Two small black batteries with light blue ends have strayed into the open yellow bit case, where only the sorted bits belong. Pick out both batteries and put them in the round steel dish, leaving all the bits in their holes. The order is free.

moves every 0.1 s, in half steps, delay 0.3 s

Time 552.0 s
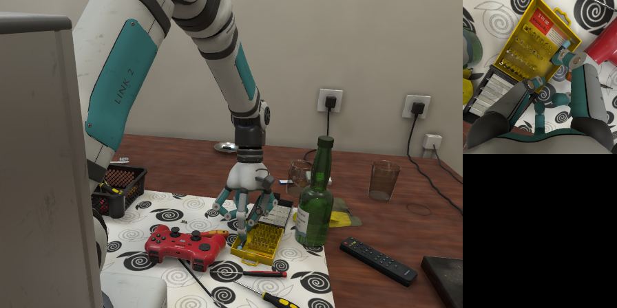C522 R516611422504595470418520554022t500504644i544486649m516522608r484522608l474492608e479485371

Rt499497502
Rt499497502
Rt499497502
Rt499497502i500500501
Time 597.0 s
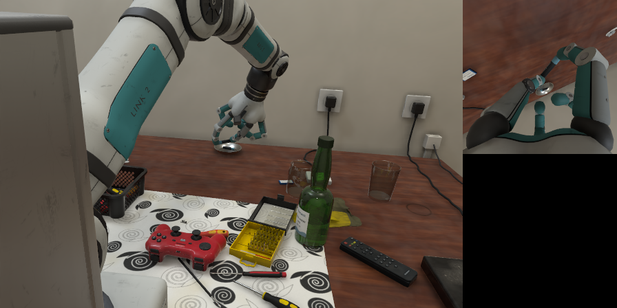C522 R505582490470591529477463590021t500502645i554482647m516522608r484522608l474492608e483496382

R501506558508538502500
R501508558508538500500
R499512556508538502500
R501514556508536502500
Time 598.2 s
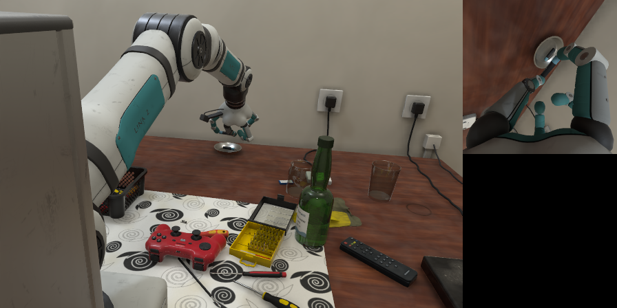C522 R506592528504583556553451569021t500502645i554482647m516522608r484522608l474492608e477513397

R501514516
hold
R500494498502502500500
hold
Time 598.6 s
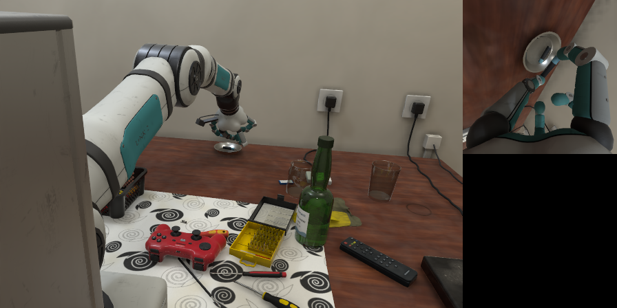C522 R506598537512581557561449560021t500502645i554482647m516522608r484522608l474492608e475525404

hold
hold
R504514506
R509528515498498500500
R509542517
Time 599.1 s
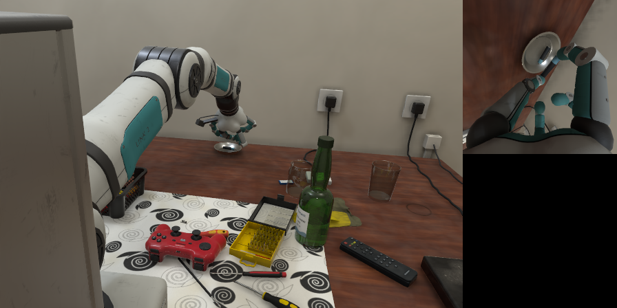C522 R506598537512581557562448559021t500502645i554482647m516522608r484522608l474492608e474526404

R507540514498500500500
R504534508
R502526502
R502514500502500500500
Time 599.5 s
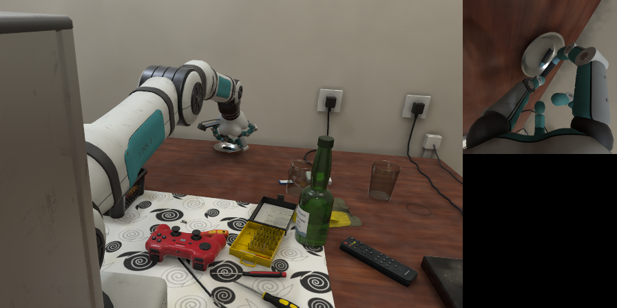C522 R507603540512581557562449560021t500502645i554482647m516522608r484522608l474492608e475536407

R500508498
hold
hold
hold
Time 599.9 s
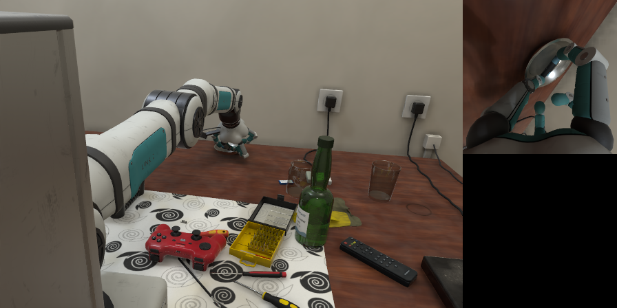C522 R508610542512582556562450560021t500502645i554482647m516522608r484522608l474492608e476546408

R500498496
Ri507498500
Ri513496499
Ri513496499
Ri507498499
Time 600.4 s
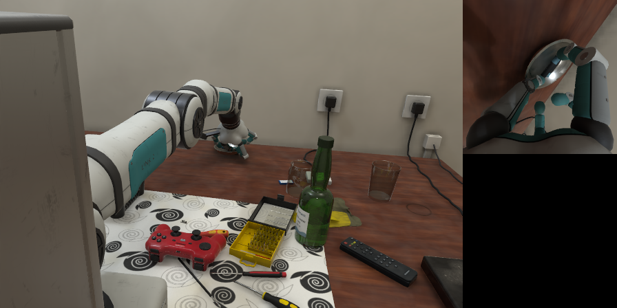C522 R508611542512582556562449560021t500502645i554482647m516522608r484522608l474492608e476546408

Ri500499500
Ri496501501
Ri492501501
Ri493502501
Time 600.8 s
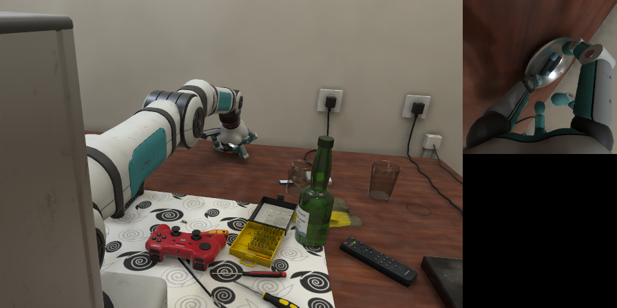C522 R508611542512582556562449560020t500501646i564479646m516522608r484522608l474492608e476546408

Ri498501500
Ri502500500
hold
hold
hold
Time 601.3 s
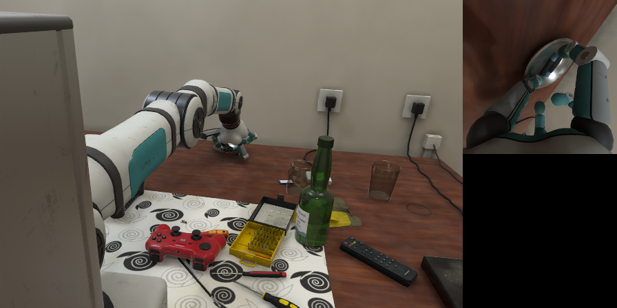C522 R508611542512582556562449560020t500501646i558481647m516522608r484522608l474492608e476546408

hold
R500498496
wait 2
R500486492
R499470490
R497450484
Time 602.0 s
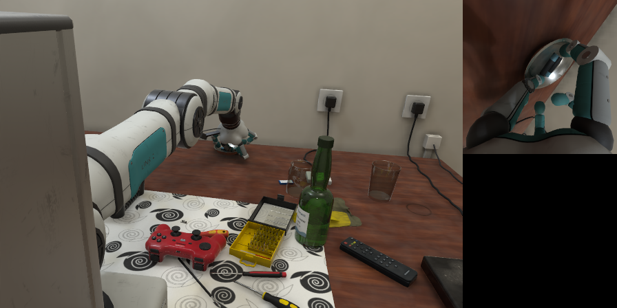C522 R508611542512582556562449560020t500501646i559480647m516522608r484522608l474492608e476545408

R495440478
R494424470i501500499
R492416463
R492408460
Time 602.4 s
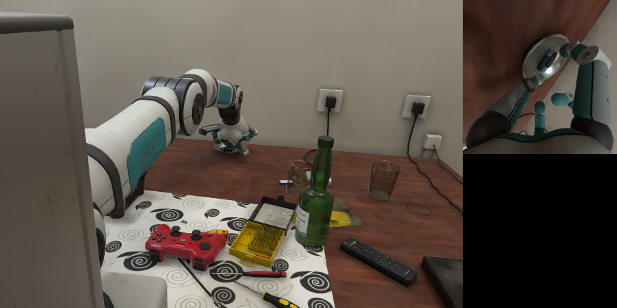C522 R508607541512582556562449560020t500500646i559480647m516522608r484522608l474492608e476537407

R492410458
R494420462
R494436470
R497464484
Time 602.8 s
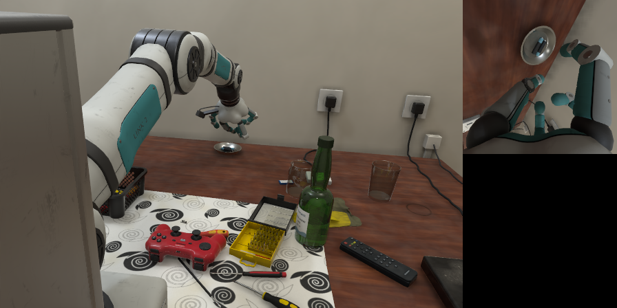C522 R506590534512581557562449560020t500500646i560480647m516522608r484522608l474492608e474516400

R498486494
hold
hold
Rt500499500
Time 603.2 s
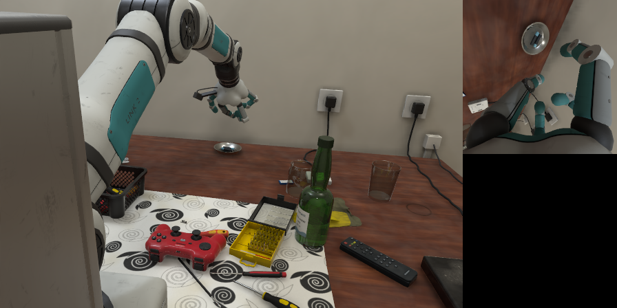C522 R505574527512581557562449560020t500500646i560480646m516522608r484522608l474492608e473505394

Rt500487505i504499501m502503511r498503511l497499511
Rt500462510i511496502m512516531r488516531l481494531
Rt500429505i516495501m527537538r473537538l456486538
Rt500428496i516495500m533545526r467545526l447482526
Rt500451492i515495498m524533509r477533509l462487509
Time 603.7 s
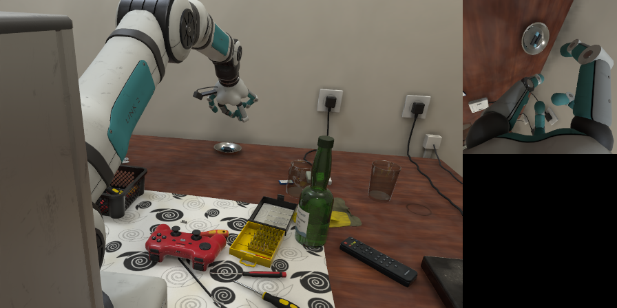C522 R505574527512582556562449560022t500497647i561480647m516522610r484522610l474492610e473505394

Rm511515500l482494500
Rt500490496m506507498r495508498l491497498
Rm503504499l495498499
Ri501500500
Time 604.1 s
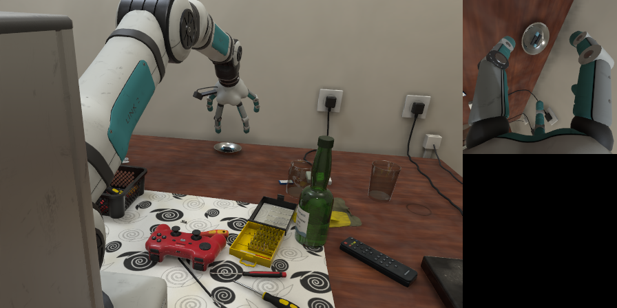C522 R505575527512582556562449560134t500426652i578475648m544561648r455561648l428477648e473505394

Rr499501500
hold
hold
hold
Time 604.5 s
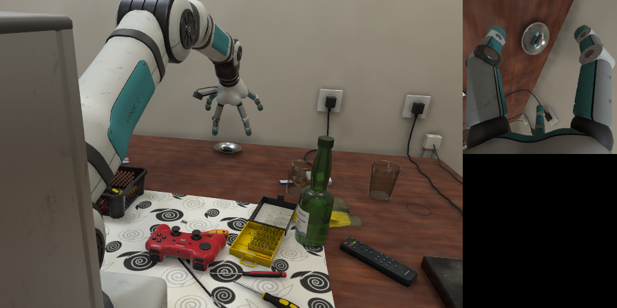C522 R505575527512582556562449560158t500410647i585472646m553572646r448573646l415472646e473505394

hold
hold
hold
hold
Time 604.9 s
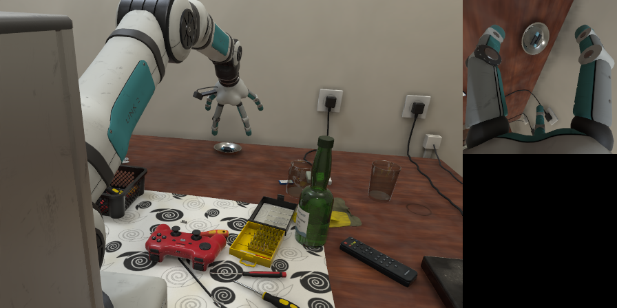C522 R505575527512582556562449560158t500410646i586472646m553572646r447573647l415472646e473505394

hold
hold
hold
hold
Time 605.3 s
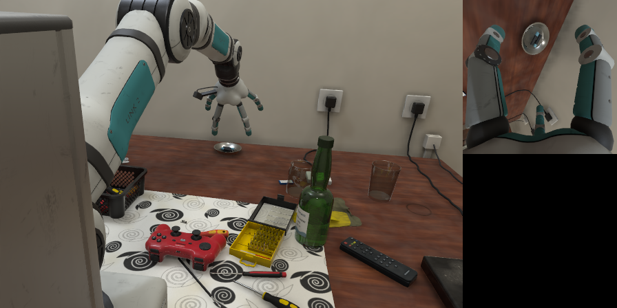C522 R505575527512582556562449560158t500410646i586472646m553572646r447573647l415472646e473505394

done
